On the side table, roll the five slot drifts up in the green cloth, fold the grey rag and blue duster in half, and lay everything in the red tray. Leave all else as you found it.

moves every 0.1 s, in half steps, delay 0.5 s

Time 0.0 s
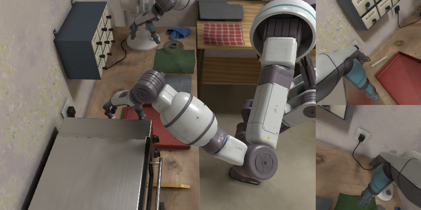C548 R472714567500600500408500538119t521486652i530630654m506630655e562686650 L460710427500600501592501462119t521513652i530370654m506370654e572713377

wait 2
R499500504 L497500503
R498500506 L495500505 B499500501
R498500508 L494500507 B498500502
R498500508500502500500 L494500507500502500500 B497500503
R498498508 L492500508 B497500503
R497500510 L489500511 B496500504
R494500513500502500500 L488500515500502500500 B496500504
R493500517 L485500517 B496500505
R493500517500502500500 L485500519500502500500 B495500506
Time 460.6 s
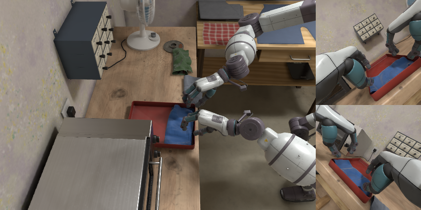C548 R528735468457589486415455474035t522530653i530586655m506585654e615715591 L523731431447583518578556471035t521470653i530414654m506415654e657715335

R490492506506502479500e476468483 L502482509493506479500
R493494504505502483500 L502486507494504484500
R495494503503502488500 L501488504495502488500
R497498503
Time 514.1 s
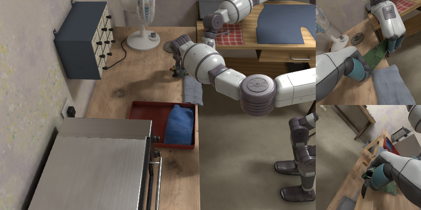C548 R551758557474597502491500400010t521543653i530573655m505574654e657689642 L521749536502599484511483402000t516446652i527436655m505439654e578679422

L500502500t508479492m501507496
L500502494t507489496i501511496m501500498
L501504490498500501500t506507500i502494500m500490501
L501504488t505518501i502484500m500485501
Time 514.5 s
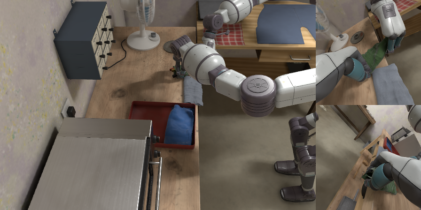C548 R551758557474597502491500400010t521543653i530573655m505573654e657689642 L521749535502599483512483402000t516446652i527436655m505439654e578679421

L502504492t505520501i501482499m500484500
L500502494m501488500
L502500494t500505501i500495500m501493500
Rm499500500 L502498494
L502498494t500499500i500501500
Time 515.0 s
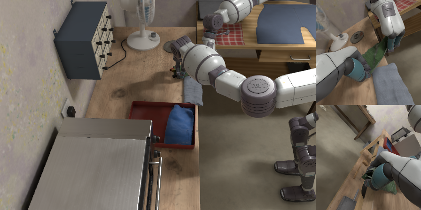C548 R551758557474597502491500400010t521543653i530573655m506573655e657689642 L521750534502598482512482402000t518449652i529433655m505434655e578679420

L500498494
L499498496
L498492501
Rm500501500 L496486507502500501500
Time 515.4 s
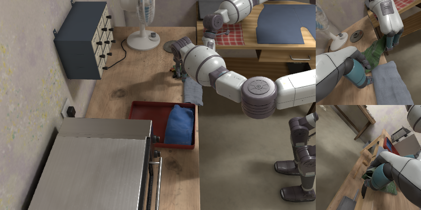C548 R551758557474597502491500400010t521543653i530573655m506573655e657689642 L521750532502598482512482402028t521466653i530417655m506419655e578679419

L492478512504498501500
L487474517506496500500
Rm501500499 L477474523508494500500
L465482528510494503500e496494524
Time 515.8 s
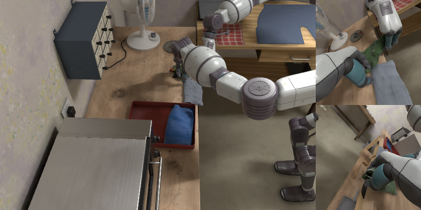C548 R551758557474597502491500400010t521543653i530573655m505573655e657689642 L521750531502598482512482402027t522465653i530418655m506419655e578679418

Rm501499500 L457492530510492503500
L453496529510492503500
L453500527510492503500
L455500527509492505500
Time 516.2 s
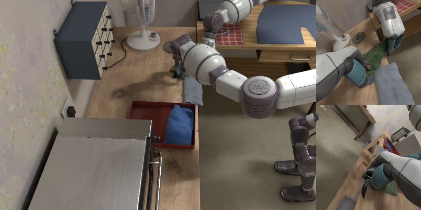C548 R551758557474597502491500400010t521543653i530573655m505574655e657689642 L519745534502599485514485402027t522465653i530418655m506419655e578678420

Rm499499500 L458500524509492505500
L468500520507494504500
L475500514506494502500
L483502510
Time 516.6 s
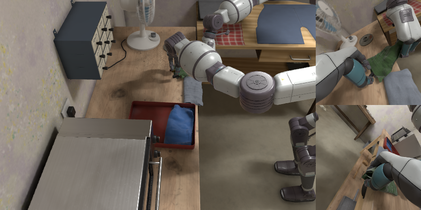C548 R551758557474597502491500400010t521543653i530573655m506574655e657689642 L510743541502600492519492402027t522465653i530418655m506419655e577679428

L491500504501498502500
hold
Rm500500499
L500500500
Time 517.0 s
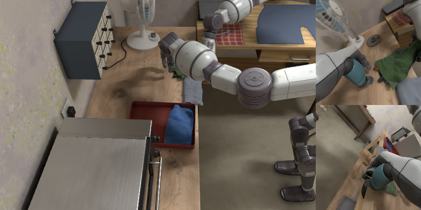C548 R551758557474597502491500400010t521543653i530573655m506573655e657689642 L502743546500600498524498403027t522465653i530418655m506419655e578680434

Rt500498500i500502500m500502499 Lt500502500i500498500m500498500
R500500500500498500500t500494500i500506500m500507500 L501504498501498498500
R499500502500496500500t500491500i500509500m501511500 L501506496501496496500i500499500
R501500502500492500500t500489500i500511500m501514500 L500510492504492495500e500502492
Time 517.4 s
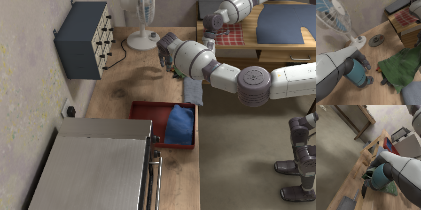C548 R551758557474597502491500400010t521543653i530573655m506573655e657689642 L501743547500600499526499403027t522465653i530418655m506419655e578681435

R501500502500490500500t500489500i500511500m500511500 L501514490504490493500e501504490
R503500503500488500500t500489500i500511500m500509500 L501518488505486489500e501510488
R503502503501486498500t500489500i500511500m500508501 L502522486505486489500
R503502505501488498500t500488500i500511500m500510500 L501520488505488491500
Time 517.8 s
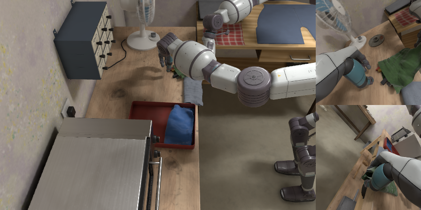C548 R551758557474597502493500400021t521538653i530578654m506580654e657689642 L501744546501600500527499404030t521467653i530417655m506417655e578681435

R501500502502490501500t500488500i500511500m500511500 L503516490505490491500
R501500502502492501500t500488500i500511500m500511500 L502512492502490492500
R501500502500494500500t500489500i500511500m500511500 L500506494501494496500
Rt500489500i500511500m500511500
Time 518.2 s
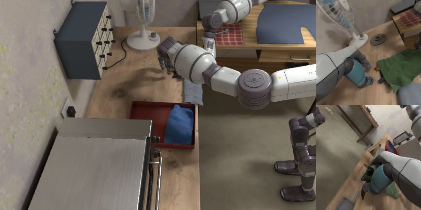C548 R552758557474597499502500400048t521524653i530593655m506593654e656689641 L501747544508600503536500407030t521467653i530417655m506417655e578683432

Rt500490500i500509500m500509500
L500500500
hold
L500502500
